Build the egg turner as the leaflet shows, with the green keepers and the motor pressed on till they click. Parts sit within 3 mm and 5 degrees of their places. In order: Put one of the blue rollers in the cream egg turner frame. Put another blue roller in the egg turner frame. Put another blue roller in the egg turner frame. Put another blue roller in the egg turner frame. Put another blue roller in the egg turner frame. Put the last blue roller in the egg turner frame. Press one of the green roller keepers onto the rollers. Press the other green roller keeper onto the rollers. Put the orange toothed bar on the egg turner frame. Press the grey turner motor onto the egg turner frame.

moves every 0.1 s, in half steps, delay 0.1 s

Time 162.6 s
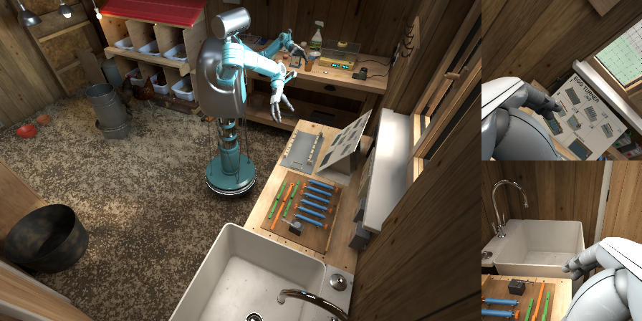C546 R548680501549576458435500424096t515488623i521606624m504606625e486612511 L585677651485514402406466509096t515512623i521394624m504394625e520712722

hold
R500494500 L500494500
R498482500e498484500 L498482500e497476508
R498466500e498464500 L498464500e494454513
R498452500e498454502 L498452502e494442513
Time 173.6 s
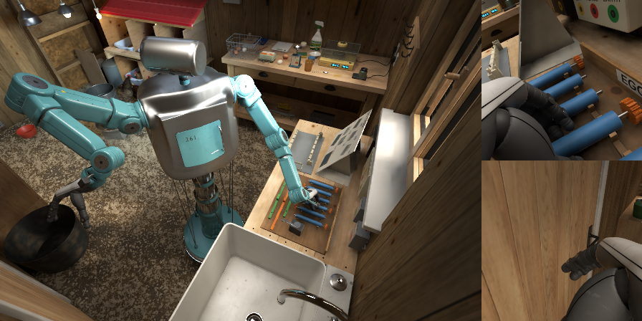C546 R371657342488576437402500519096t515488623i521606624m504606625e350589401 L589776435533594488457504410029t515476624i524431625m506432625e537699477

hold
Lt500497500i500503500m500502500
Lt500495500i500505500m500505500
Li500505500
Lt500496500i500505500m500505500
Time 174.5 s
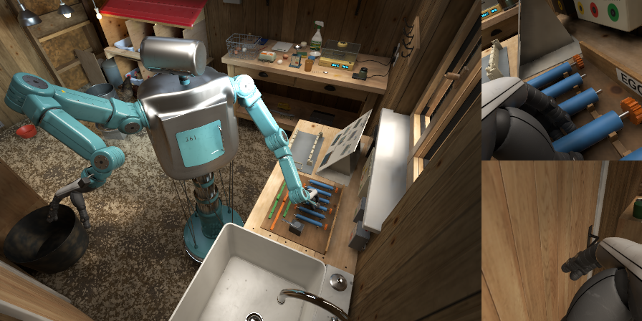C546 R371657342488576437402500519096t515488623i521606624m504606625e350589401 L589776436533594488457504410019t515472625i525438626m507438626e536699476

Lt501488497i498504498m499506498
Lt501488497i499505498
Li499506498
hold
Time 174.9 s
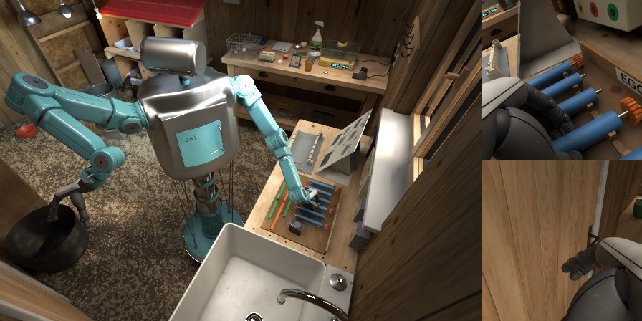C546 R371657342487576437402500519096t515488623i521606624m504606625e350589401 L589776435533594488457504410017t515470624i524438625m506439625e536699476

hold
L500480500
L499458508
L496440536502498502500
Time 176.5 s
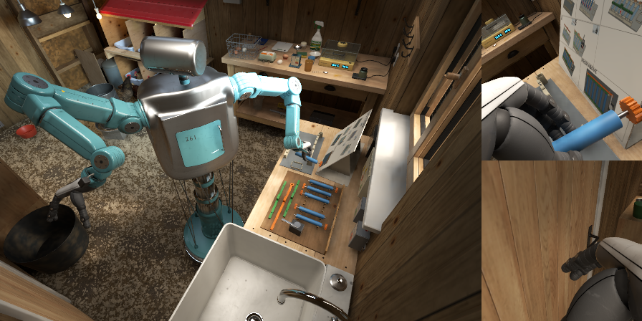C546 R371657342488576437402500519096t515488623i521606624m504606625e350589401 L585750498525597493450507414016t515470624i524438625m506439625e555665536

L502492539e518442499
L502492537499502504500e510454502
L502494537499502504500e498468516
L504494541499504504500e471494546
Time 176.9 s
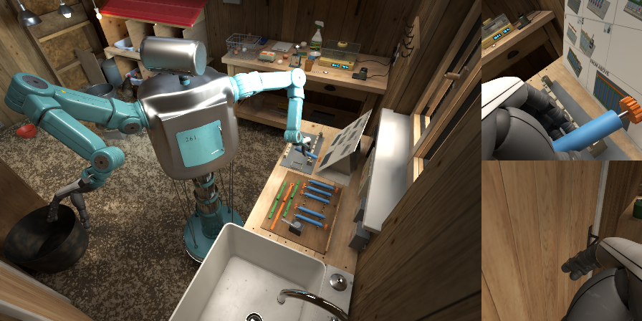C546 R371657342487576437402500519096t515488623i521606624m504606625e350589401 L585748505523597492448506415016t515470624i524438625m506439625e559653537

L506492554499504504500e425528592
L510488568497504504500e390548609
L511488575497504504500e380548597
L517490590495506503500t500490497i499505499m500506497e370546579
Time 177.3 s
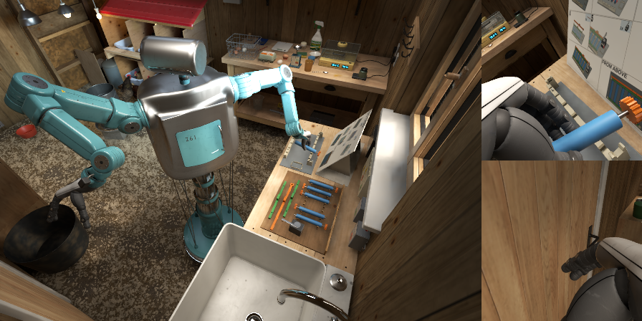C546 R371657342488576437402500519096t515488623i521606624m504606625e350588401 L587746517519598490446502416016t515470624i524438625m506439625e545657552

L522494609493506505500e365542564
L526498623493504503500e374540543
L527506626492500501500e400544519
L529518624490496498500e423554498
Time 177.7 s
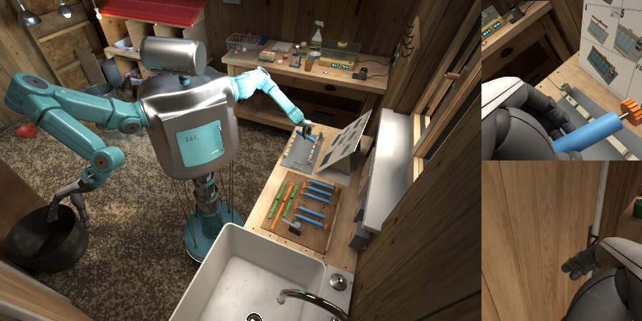C546 R371657342488576437402500519096t515488623i521606624m504606625e350589401 L591745541515598485443497418016t515470624i524438625m506439625e518665566

L534528619490494496500e446566482
L536544611493490491500e469580463
L537558603494486487500e495576455
L535568586497482483500
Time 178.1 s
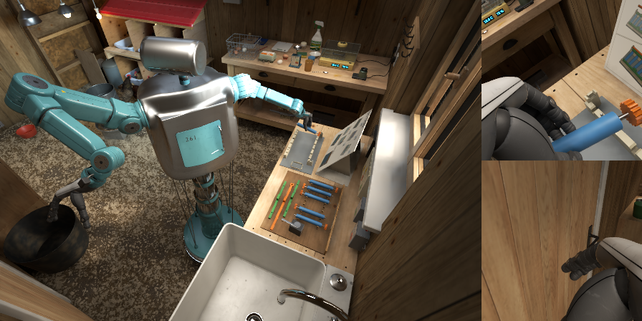C546 R371657342488576437402500519096t515488623i521606624m504606625e350589401 L598752566520596480448493415016t515470624i524438625m506439625e506678562

L534572570499480480500
L529562545503482482500
L520544525502486486500
L515524508502492490500
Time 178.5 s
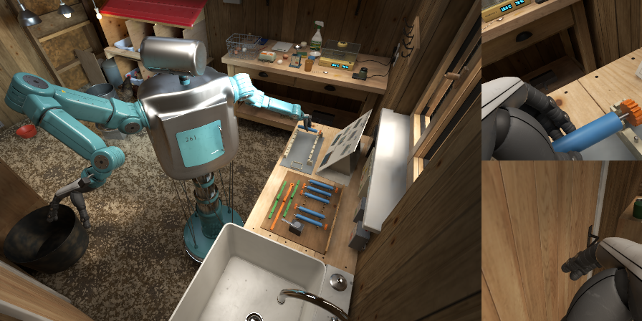C546 R371657342488576437402500519096t515488623i521606624m504606625e350589401 L604765580533593483458498409016t515470624i524438625m506439625e511689553

hold
hold
hold
hold
hold
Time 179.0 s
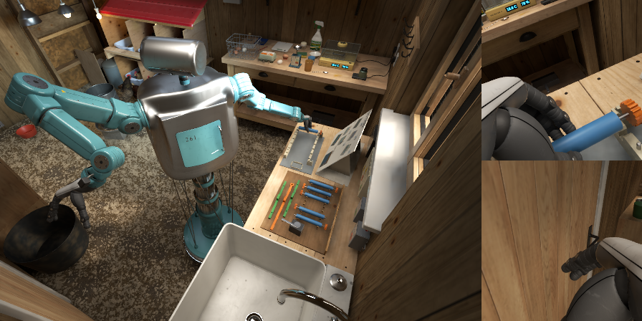C546 R371657342487576437402500519096t515488623i521606624m504606625e350589401 L605767580537592484461500408016t515470624i524438625m506439625e514692550

L500504500498502498500
L500508500497504493500
L500512500495504491500
L500510498497502493500
L500508498499502496500
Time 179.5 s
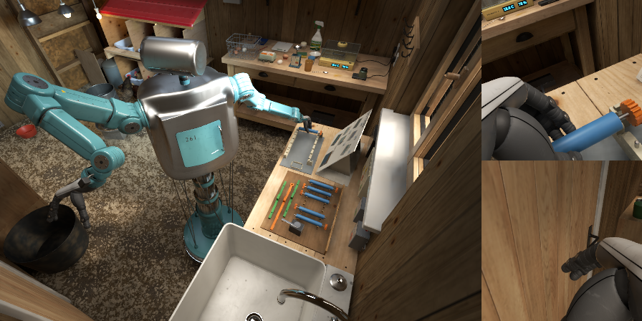C546 R371657342487576437402500519096t515488623i521606624m504606625e350589401 L605769580540590482459500409016t515470624i524438625m506439625e514692549

L502506500
L500508500
L500508500
L498508502
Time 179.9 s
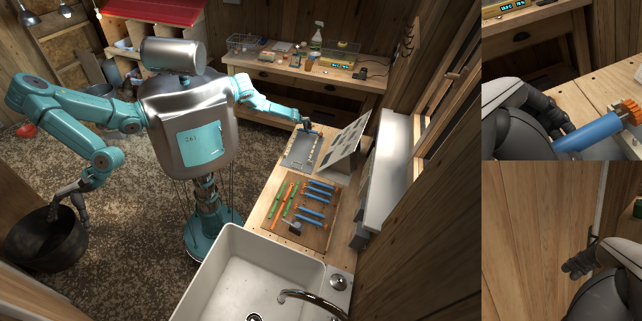C546 R371657342487576437402500519096t515488623i521606624m504606625e350589401 L606770580541589481458500409016t515470624i524438625m506439625e514693548

L496506501
L496506501
L498508500
L502512498501500504500
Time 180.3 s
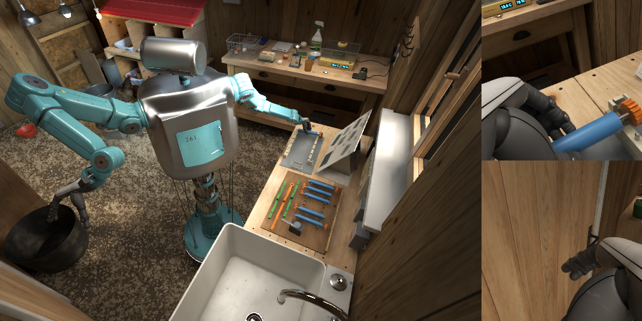C546 R371657342487576437402500519096t515488623i521606624m504606625e350589401 L605772580541589481458500409016t515470624i524438625m506439625e514694548

L504516499503500509500
L504516501505500509500
L502514500503500507500
L500508500501500504500
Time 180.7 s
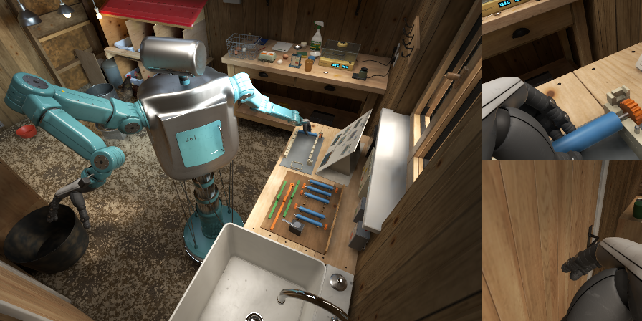C546 R371657342487576437402500519096t515488623i521606624m504606625e350589401 L605775580537591482458500409016t515470624i524438625m506439625e518694546

hold
hold
Lt500492498i500504499m500504499
Lt500497500i500501500m500501500
Lt500501500i500499500m500499500
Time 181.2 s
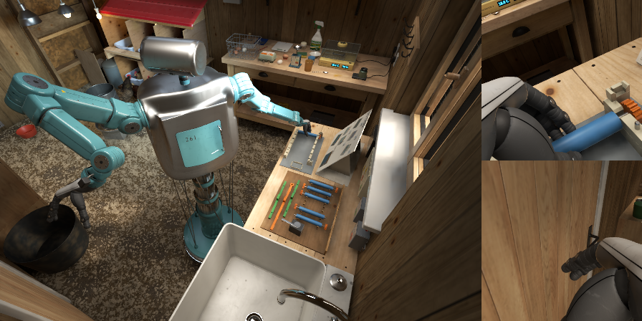C546 R371657342487576437402500519096t515488623i521606624m504606625e350589401 L605776580536592483458500409017t515470624i524438625m506439625e520694545

Lt500501500i500499500
Lt500502500i500498500m500498500
Lt500502500i500497500m500498500
Lt500504500i500496500m500496500
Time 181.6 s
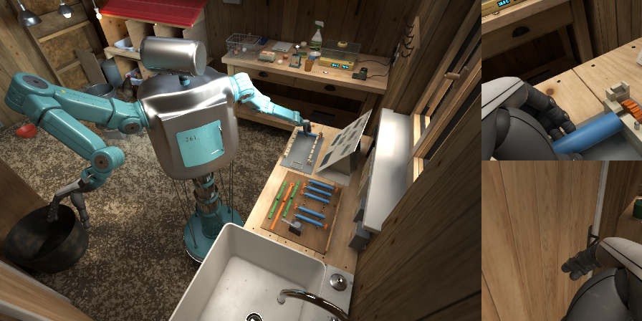C546 R371657342487576437402500519096t515488623i521606624m504606625e350589401 L605776580536592483458500409021t514473624i524436626m506437625e520694545

Lt500503500i500495500m500495500
Lm500495500
hold
Lt501500500
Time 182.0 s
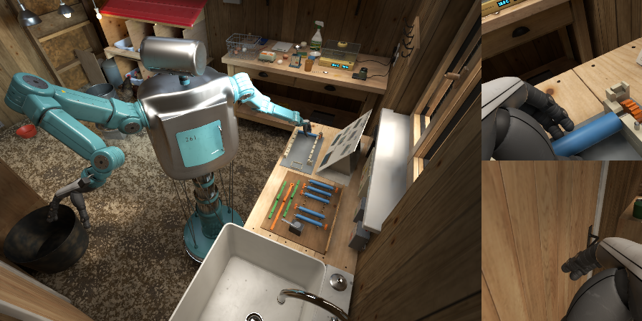C546 R371657342487576437402500519096t515488623i521606624m504606625e350589401 L605776580536592483458500409029t514476624i524431626m506432625e520694545

hold
hold
L500480498500500502500
L501460492499500504500
L501442468500496512500
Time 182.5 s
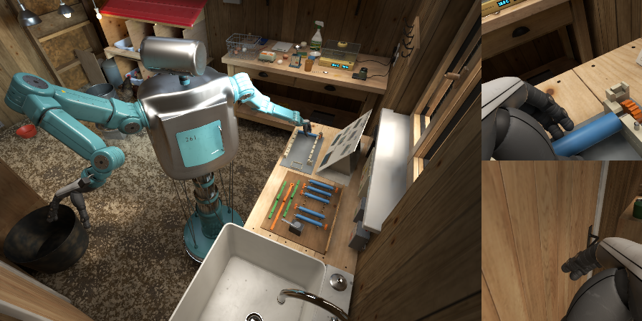C546 R371657342487576437402500519096t515488623i521606624m504606625e350589401 L605775580535592483458499409030t515476624i524431626m506431625e519693546

L502434438501494522500
L504436412502492525500e502486512
L500448393505490523500e516494498
L498458382507488519500
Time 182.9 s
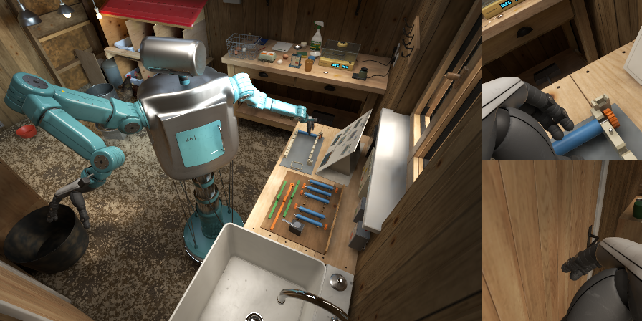C546 R371657342487576437402500519096t515488623i521606624m504606625e350589401 L605762569524596485462495408030t515476624i524431626m506431625e515690551

L494466380508490515500
L491476377509490509500
L489484377509492505500
L487490377508494499500e526526451
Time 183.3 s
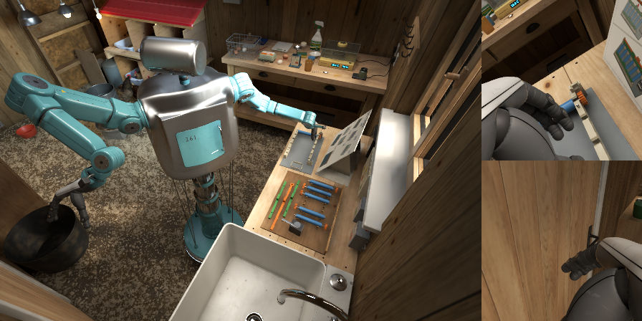C546 R371657342487576437402500519096t515488623i521606624m504606625e350589401 L604755544515599492470497405030t515476624i524431626m506431625e520694545

L482496378509496495500e520526450
L478502379505500491500e510530447
L474508379504502490500e503532444
L474512381500506490500e501530441
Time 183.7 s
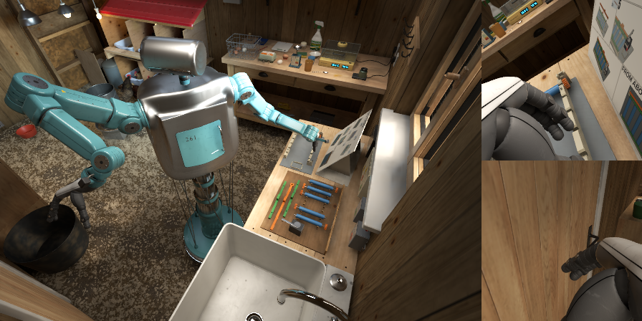C546 R371657342487576437402500519096t515488623i521606624m504606625e350589401 L601753518518598499473504404030t515476624i524431626m506431625e524700534

L478516383498508490500e497528441
L483524384493510491500e499524439
L493530386489512492500e501520439
L510536396487514492500e507514442
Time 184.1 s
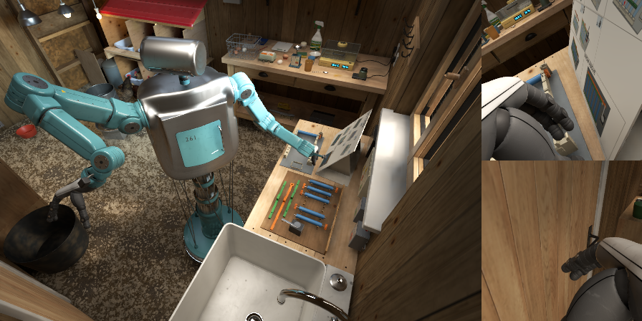C546 R371657342487576437402500519096t515488623i521606624m504606625e350589401 L596757493526597497468505405030t515476624i524431626m506431625e524706521

L522540410485516494500
L528534436486514496500
L526526462490510498500
L515514484
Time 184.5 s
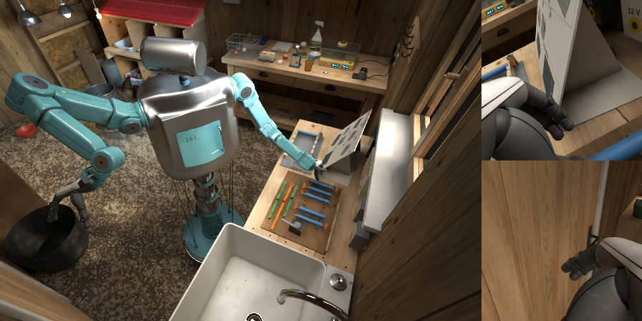C546 R371657342487576437402500519096t515488623i521606624m504606625e350589401 L601764474529594485459498409030t515476624i524431626m506431625e526708510

hold
L500500500
hold
L502504500
L504514499
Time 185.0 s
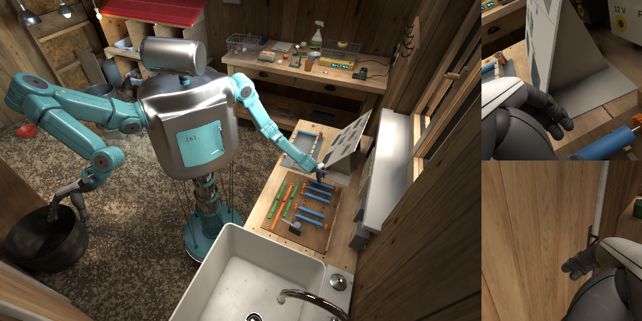C546 R371657342488576437402500519096t515488623i521606624m504606625e350589401 L603766471529594482457496410030t515476624i524431626m506431625e527708508

L505526495498500498500
L507534495
L509534495
L509530493
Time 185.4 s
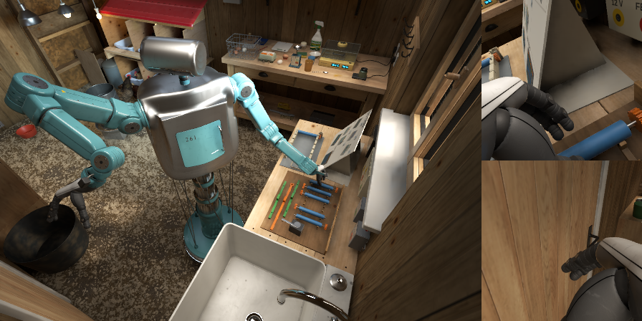C546 R371657342488576437402500519096t515488623i521606624m504606625e350589401 L604771471530594482457496410030t515476624i524431626m506431625e527708506

L509526495
L505514497
hold
L500500500
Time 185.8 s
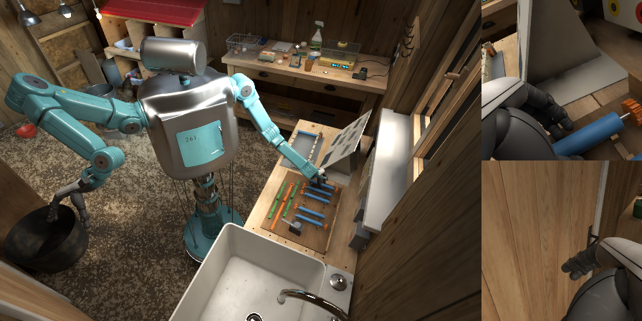C546 R371657342487576437402500519096t515488623i521606624m504606625e350589401 L605776470530594482457496410030t515476624i524431626m506431625e528708502

Lt500498500i500504500m500503500
Lt500496500i500506500m500505500
Lt500496500i500506500
Lt500496500i500506500m500505500
